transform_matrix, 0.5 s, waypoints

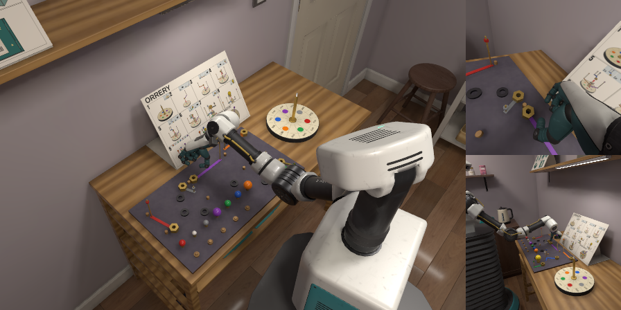R 610 -266 854, -10 28 -96, 94 35 1, 21, tips 16 22 106, 17 72 107, 6 44 74, -10 40 66, -21 40 60. Base. Camera 14 391 1902, 36 -56 -75, -84 -55 0
matrix: -0.332 0.938 -0.097 0.610 0.896 0.346 0.278 -0.266 0.295 0.005 -0.956 0.854; gripper: 0.021; thumb: 0.016 0.022 0.106; index: 0.017 0.072 0.107; middle: 0.006 0.044 0.074; ring: -0.010 0.040 0.066; little: -0.021 0.040 0.060
base: 0.000 0.000 0.000

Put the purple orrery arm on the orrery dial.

matrix: -0.322 0.942 -0.099 0.599 0.899 0.337 0.281 -0.237 0.298 0.002 -0.955 0.819; thumb: 0.017 0.022 0.106; index: 0.017 0.072 0.108
